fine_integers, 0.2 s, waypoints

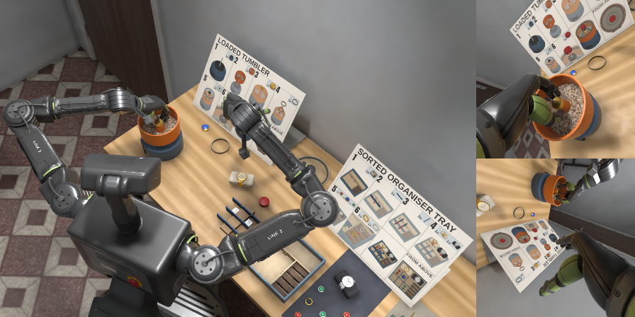R 497 -112 359, 82 -17 -55, -1 95 -31, 96, tips 15 -12 123, 21 106 124, 4 106 125, -13 107 122, -28 104 102. L 476 223 144, 4 -1 -100, -96 26 -4, 31, tips 15 -25 124, 24 -71 126, 6 -70 125, -10 -41 60, -22 -40 54. Base. Camera -410 -534 1522, 51 26 -82, 44 -90 -1
49701,-11215,35858,-1910,21677,-3437,9600,1499,-1207,12305,2110,10569,12422,396,10636,12531,-1254,10671,12162,-2814,10438,10221,47590,22335,14359,-18941,24702,-506,3077,1498,-2462,12442,2418,-7086,12580,557,-6992,12521,-994,-4062,5988,-2183,-3966,5404,0,0,0

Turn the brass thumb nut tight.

49674,-11238,35859,-1907,21667,-3432,9600,1492,-1200,12307,2113,10562,12425,393,10631,12533,-1256,10666,12164,-2815,10434,10224,47664,22202,14444,-23362,20501,-406,3180,1504,-2297,12441,2346,-7032,12508,657,-7017,12522,-993,-4057,6454,-2107,-3973,5750,14,0,-2
